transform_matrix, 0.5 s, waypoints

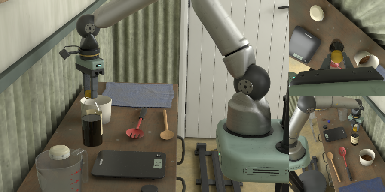R 568 7 987, 0 0 -100, 65 -76 0, 36. Camera 281 1466 1486, 7 -94 -33, -100 -7 0
matrix: 0.759 0.651 0.004 0.568 0.651 -0.759 -0.001 0.007 0.002 0.003 -1.000 0.987; gripper: 0.036

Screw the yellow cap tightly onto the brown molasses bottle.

matrix: 0.759 0.651 0.001 0.569 0.651 -0.759 -0.001 0.007 0.001 0.001 -1.000 0.993; gripper: 0.066
